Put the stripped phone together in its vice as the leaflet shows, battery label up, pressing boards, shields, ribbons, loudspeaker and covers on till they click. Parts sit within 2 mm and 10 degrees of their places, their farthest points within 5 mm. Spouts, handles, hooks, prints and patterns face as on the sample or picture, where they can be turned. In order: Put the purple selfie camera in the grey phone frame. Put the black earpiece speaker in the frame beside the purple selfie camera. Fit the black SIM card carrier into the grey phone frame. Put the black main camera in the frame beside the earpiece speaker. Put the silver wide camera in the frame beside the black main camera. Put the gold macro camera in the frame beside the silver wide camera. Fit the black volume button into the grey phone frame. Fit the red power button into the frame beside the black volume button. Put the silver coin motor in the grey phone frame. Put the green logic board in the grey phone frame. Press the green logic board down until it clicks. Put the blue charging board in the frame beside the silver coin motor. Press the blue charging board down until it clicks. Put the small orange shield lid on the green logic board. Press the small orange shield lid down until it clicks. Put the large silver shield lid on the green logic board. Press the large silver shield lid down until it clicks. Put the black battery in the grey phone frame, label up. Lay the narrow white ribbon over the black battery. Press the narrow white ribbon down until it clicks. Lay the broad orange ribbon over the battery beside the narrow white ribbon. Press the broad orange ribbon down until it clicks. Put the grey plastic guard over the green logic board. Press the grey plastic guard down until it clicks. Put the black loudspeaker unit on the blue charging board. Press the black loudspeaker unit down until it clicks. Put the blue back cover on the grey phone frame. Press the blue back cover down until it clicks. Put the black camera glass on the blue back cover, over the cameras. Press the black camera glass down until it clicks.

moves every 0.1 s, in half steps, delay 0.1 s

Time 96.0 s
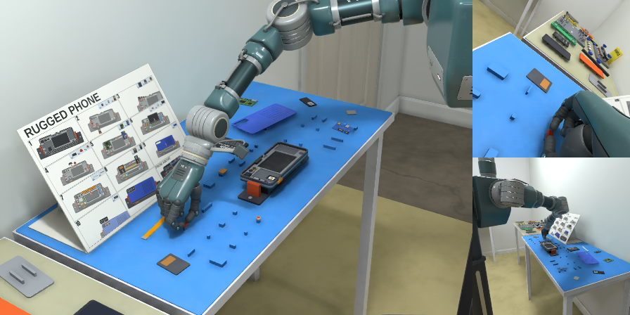C530 R467698517495600494442492419002t518534606i518558608m507543571r490540563l479539557e529617599

Rm500500497r500500497l500500498
R503486500m500500497r500500497l500500498
R504460502
R508436511m500500497r500501497l500501498e496444525
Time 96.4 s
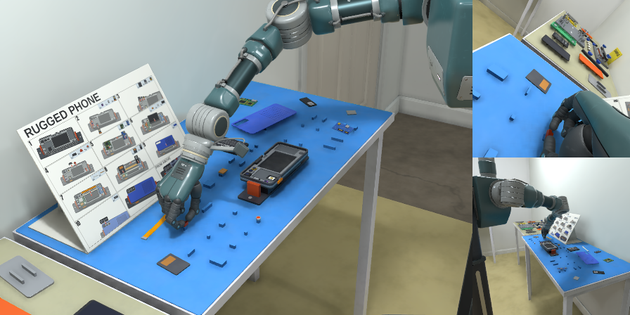C530 R467696518495600494442492419002t518534606i519558608m507544567r490540559l479539554e529617600

R520424525e501434546
R536436543e511436564
R552466564500502500500m500501498r499501499l500501499e518450578
R560490575e526460582
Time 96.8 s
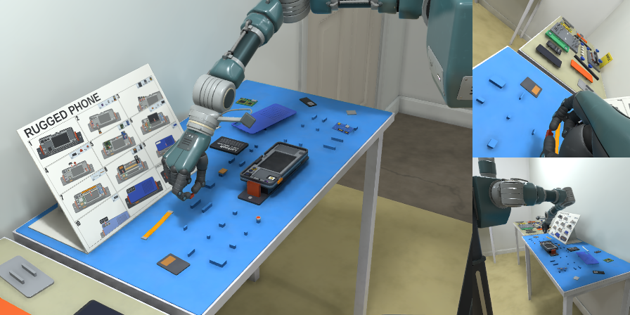C530 R473682525495600494442492419002t518534606i519558608m507544564r490541557l479540552e529604609

R565504579
R563500578499502498500r500502499l500501499
R565502579
R565504579
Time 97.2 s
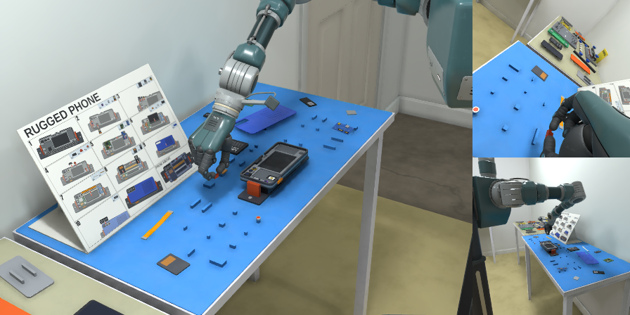C530 R485682542494600494441491420002t518534606i519558608m507545563r490542556l478542551e536599627

R564502577
R564502577e559490573
R564502577502502499500e561488569
R563506575e566490566
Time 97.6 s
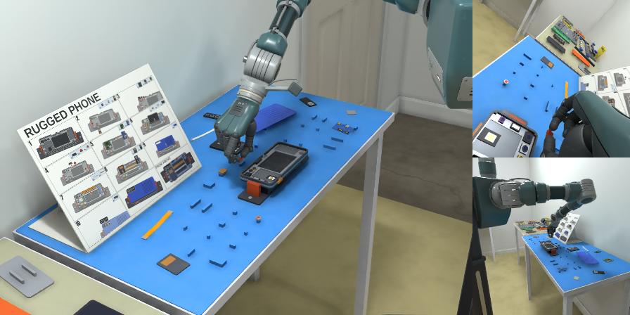C530 R499682559494600494441491420002t518534606i519558608m507545563r490543556l478542551e548599644

R563510575e573500561
R554524562500500497500e568520555
R538534544e547528535
R521534522
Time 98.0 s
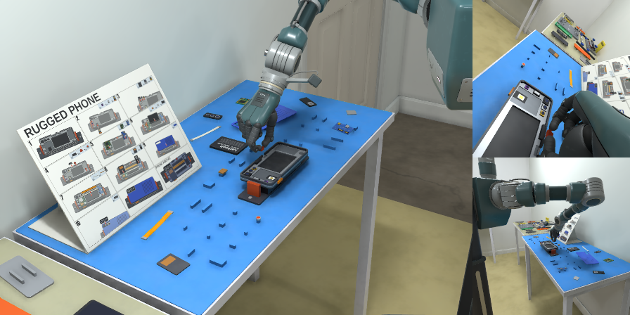C530 R510685574495600494439492421002t518534606i519558608m507545563r490543556l478542551e563600658

R510522507
hold
hold
R499506498
R497510500501498502500
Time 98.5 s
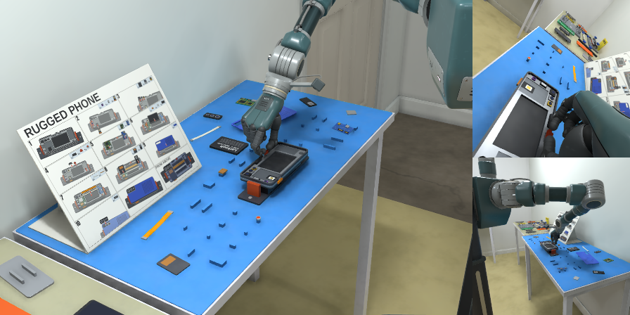C530 R512688576495600494440492421002t518534606i519558608m507545563r490543556l478542551e566603660

R497512500
R497510500500498500500
hold
hold
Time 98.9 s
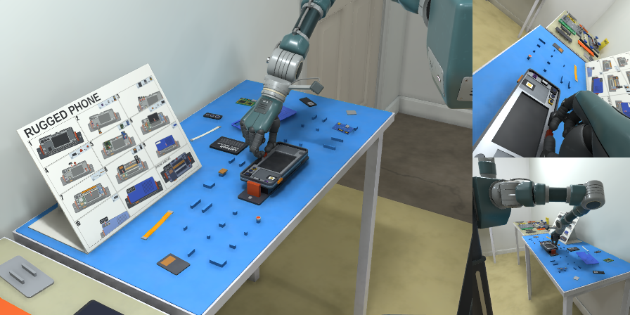C530 R511690576495600494441492420002t518534606i519558608m507545563r490543556l478542551e565603659

R502502499
hold
Rt500503499i500497499
Rt500501500i500499500
Rt500499500i500501500
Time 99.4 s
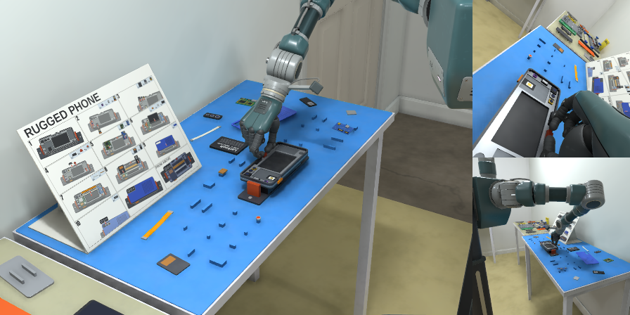C530 R511690576495600494441492420002t518534606i519558608m507545563r490543556l478542551e565603659

Rt500498500i500502500
Rt500497501i500502500
Rt500498501i500502500
R503498498
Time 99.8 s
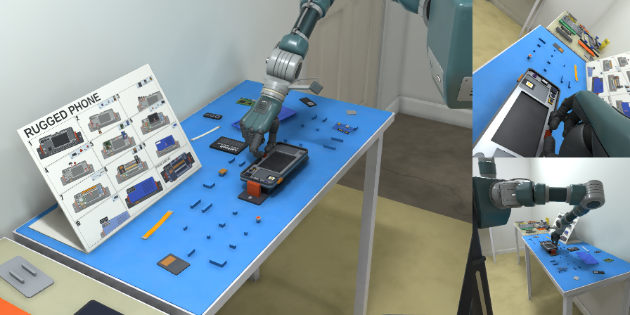C530 R511691576495600494441492420004t518533606i518560608m507545563r490543556l478542551e565603659

R502486496t500498500
R500474497t500499500i500501500m500500501r500499501l500500501
R500478497t500501500m500499505r500498504l501498503
Rm500500506l501497504
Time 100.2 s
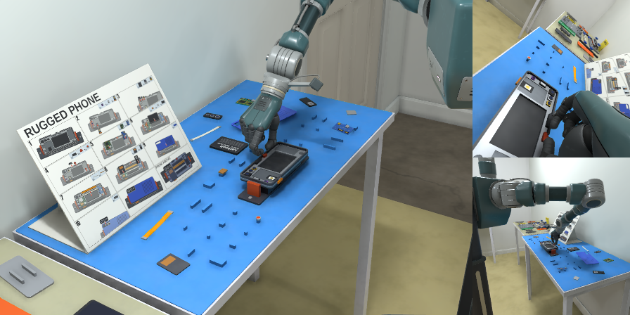C530 R511688576495600494441492420007t518531606i518561608m507545563r490543556l478542551e565601659

Rt499501500m500500506r500499506l500499504
Rm500500506r500499505l500499503
R502498496i499500500r500499504
R502478482m500500503r500500502l501500502
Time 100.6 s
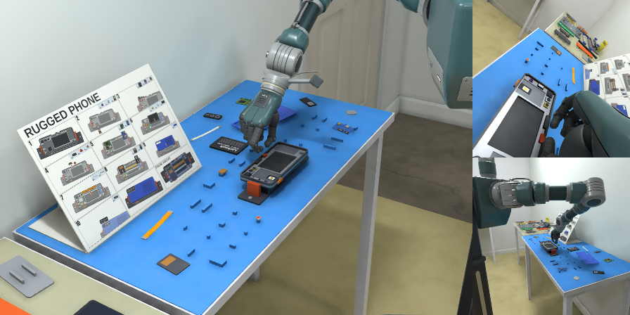C530 R511686576495600494441492420005t518532606i518561608m507544571r490540563l478540556e566600659

R499462464502500499500r500500502l501500502
R495468435503500498500
R493486410505500497500l500500502
R491498394507498495500
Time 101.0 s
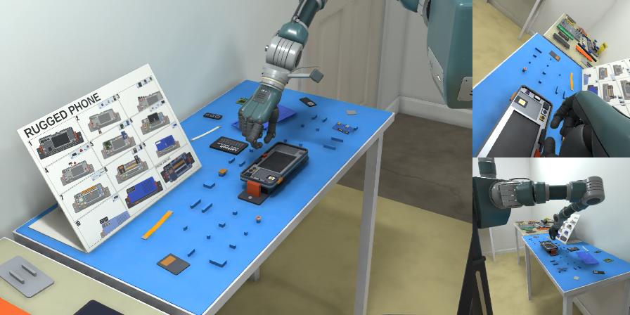C530 R511681569496600495441494420005t517532606i518562608m507544574r490540565l479539558e562599657

R490500392507498495500e419506423
R488500393505500497500e423504415
R489500395506500498500e431502412
R492504395506498498500
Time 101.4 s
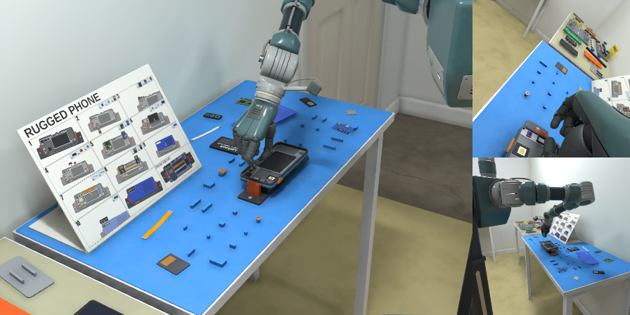C530 R508680547500600499441499419005t517532606i518562608m507544574r490540566l478539560e545601641

R492508398505498497500
R493536417505500497500
R496566442
R500576468e488550459
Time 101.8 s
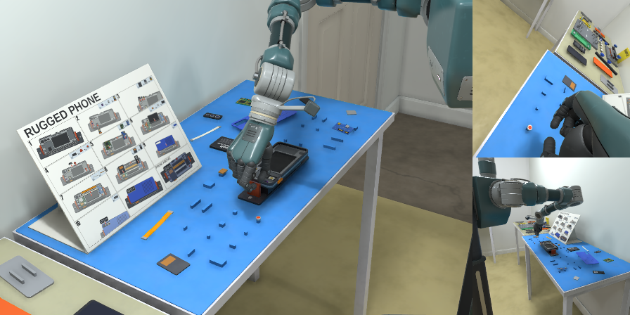C530 R506683527503600504442504419005t517532606i518562608m507544574r490540566l478539560e534605621

R501564484
R501538494
hold
hold
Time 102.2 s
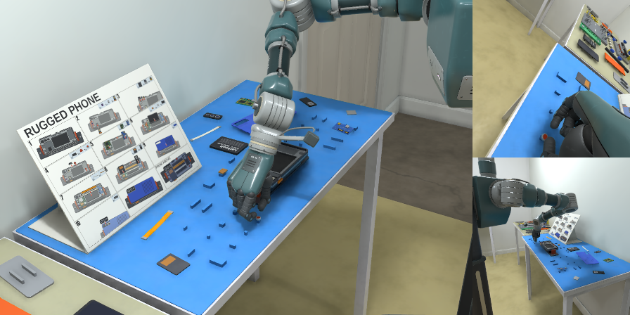C530 R506696522503600504442505419005t517532606i518562608m507544574r490540566l478539560e532613615

hold
R503506500
R503512500501498502500
R503516500
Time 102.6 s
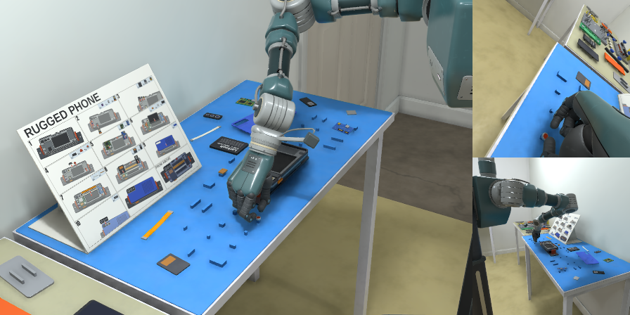C530 R506696522503600503442504419005t517532606i518562608m507544574r490540566l478539560e532614616

R502514499
hold
R502504499
hold
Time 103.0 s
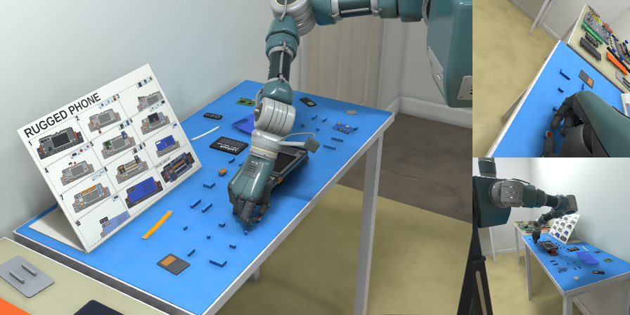C530 R506699522502600504442504418005t517532606i518562608m507544574r490540566l478539560e532615615

hold
Rt500503500i500497500
Rt500505500i501495500
Ri501494500
Ri501494500
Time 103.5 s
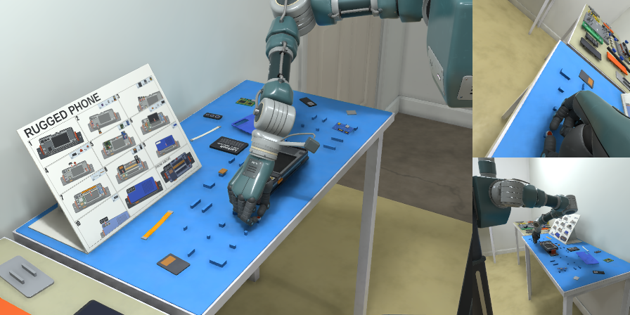C530 R506699522502600504442504418000t517536606i518558608m507544574r490540566l478539560e532616615

Rt500497500i500499499
Rt500500498i500498498l500500499
Rt501504497i501497497m500500497r500500497l501500497
Rt501506497i501494497
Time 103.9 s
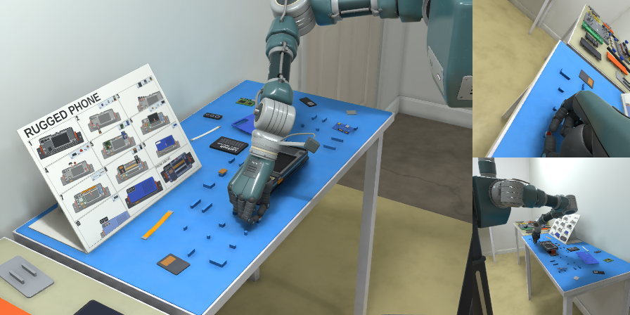C530 R506699522502600504442504418000t517535606i519555607m507544574r490540566l478539559e532615615

Rm500500497r500500497l501501497
Rm500500497r500500497l501500498
Rm500500497r500500497l500500498
Ri501494497m500500497r500500497l500500498
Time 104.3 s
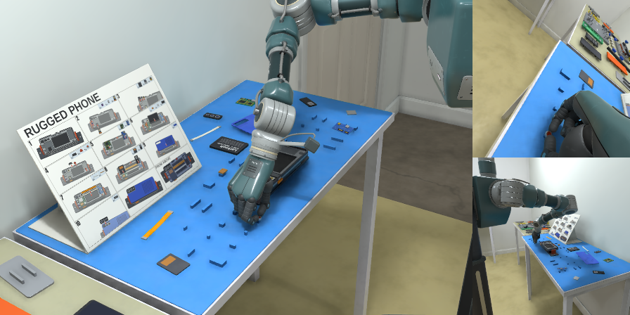C530 R506699522502600504442504418000t518535606i519555608m507544569r490540561l479540556e532615615

Rm500500497r500500497l500500498
R502498499
R503474500m500500497r500501498l500501498
R503446505
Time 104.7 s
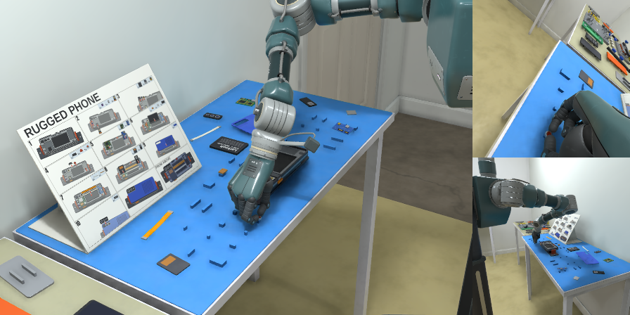C530 R506698523502600504442505418000t518535606i519555608m507544566r490540558l479540553e532615615

R508426519e504440529
R517428537m500501498r499501499l500501499
R529452562503500498500
R542482580
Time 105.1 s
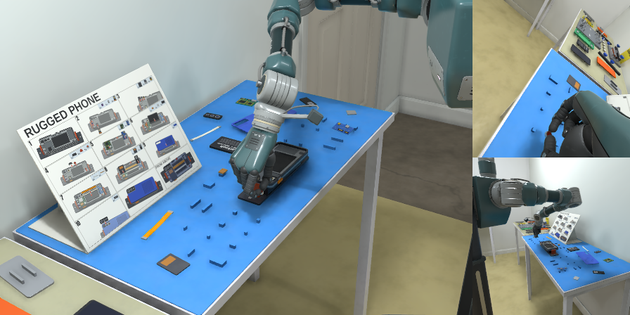C530 R508684528502600504442504418000t518535606i519555608m507545563r490541557l478541552e534605621

R547498587505500497500r500502499
R548502589505500497500e546482573
R547502587505500497500
R545502588504500495500
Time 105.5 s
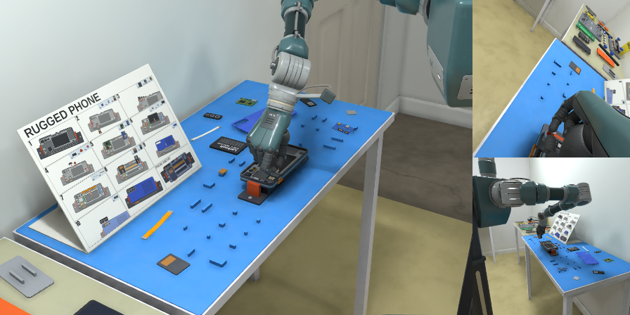C530 R518683547504600507442508419000t518535606i519555608m507545562r490543556l478542551e543602638

R546504590504500495500
R547504587505500497500
R547506584505500497500e573486559
R544512579505500497500e578496558
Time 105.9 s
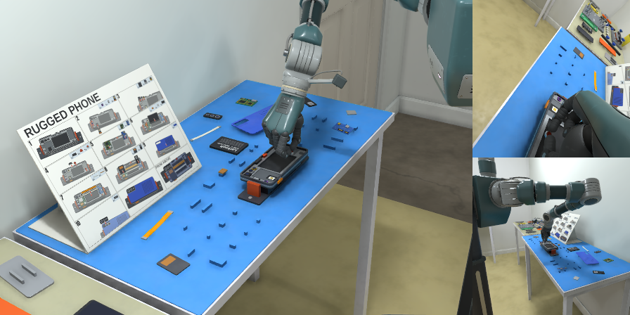C530 R527683567506599510442511419000t518535606i519555608m507545562r490543556l478542551e557599653

R533526560e563520544
R522538538e538524522
R510532517503500498500e512516506
R504514502502500499500
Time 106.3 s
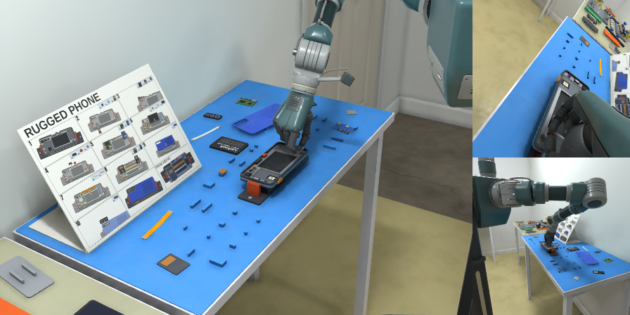C530 R533689578507599511443513419000t518535606i519555608m507545562r490543556l478542551e570602662

R500502497
hold
hold
R502506499
R502512499500498500500
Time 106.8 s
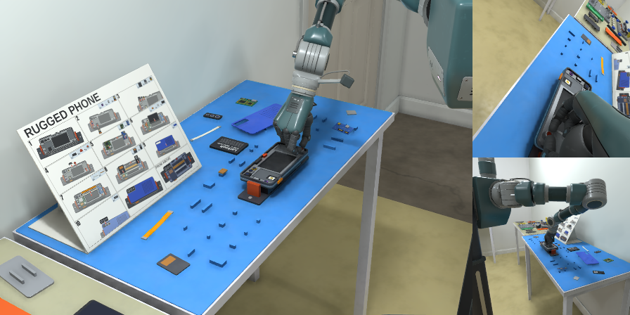C530 R533689579508599512443514419000t518535606i519555608m507545562r490543556l478542551e570602662

R502514499
R500510497
R500506497
hold
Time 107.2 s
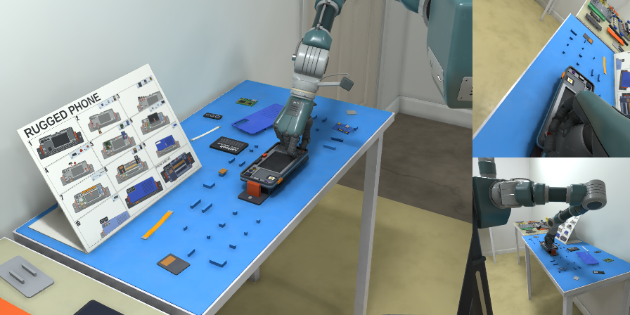C530 R533691579508599512443514419000t518535606i519555608m507545562r490543556l478542551e570603662

hold
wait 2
Rt500503499i501497498
Rt500499500i500499500
Ri500501500
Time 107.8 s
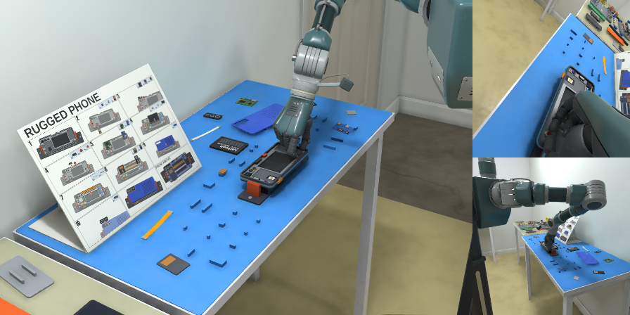C530 R533692579508599512443514419000t518535606i519555608m507545562r490543556l478542551e569604662

Rt500498500i499502500
Ri499503500m500500501
Rt501500500i499504500m500499502r500499501l500499501
R502492499t500501500
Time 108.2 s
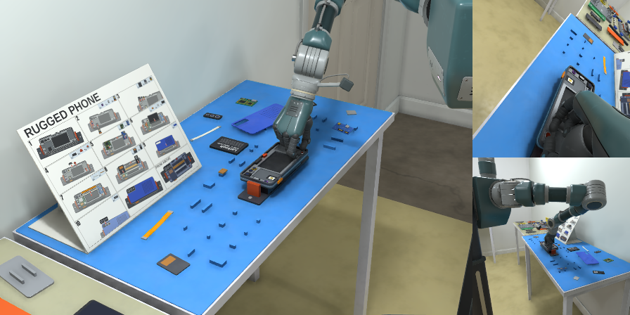C530 R533692579508599512443514419003t517533606i518557608m507545563r490543556l478542551e569603662

R502478499i500503500m500500501
R500474497i500501500m500500503r500499503l501499502
R502486496m500500506r500499504l501498503
Ri500499500m499500506l501499505
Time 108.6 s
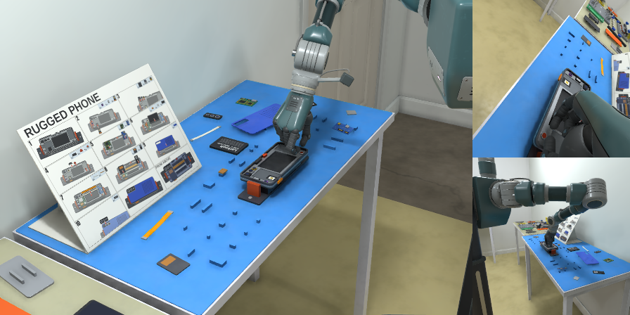C530 R533688579508599512443514419003t518534606i518560608m507544565r490542558l478540553e571602662

Rm499500506r500498503
R502502499m500499504r500498503l500500503
R497490507t500494502i499506500m500500502r500499503
R493470522t499489501i498512500m500500501l500500502e533488519
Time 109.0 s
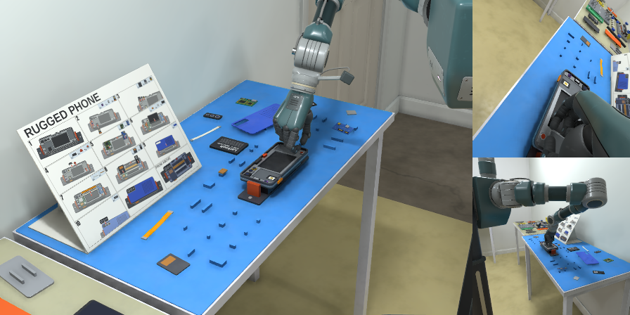C530 R533687579508599512443514419003t518534606i518560608m506544573r490539562l479539557e571602662

R487464548498498501500t499485500i498516500m500500501
R478476577497498502500t498490499r500501501
R471492594497496502500t498494499r500501501
R469498598497496502500t499497500r500501501
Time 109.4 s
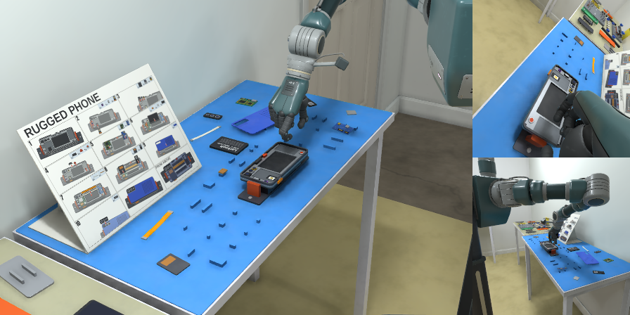C530 R530682589507599511444513418025t516520607i516575608m506543574r490539565l478539559e581599667

R470500597497496502500t501498500r500500501
R470500597495496503500t501499500
R470502597495496503500
R469502598497496502500
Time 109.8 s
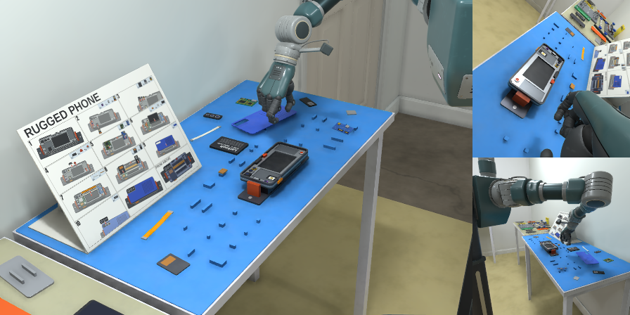C530 R523681610505600508446509417028t516517607i516577608m506543574r490540566l478539559e594600671

R469502598498496504500
R469500598498496504500
R472500598497496502500
R470500597497496502500
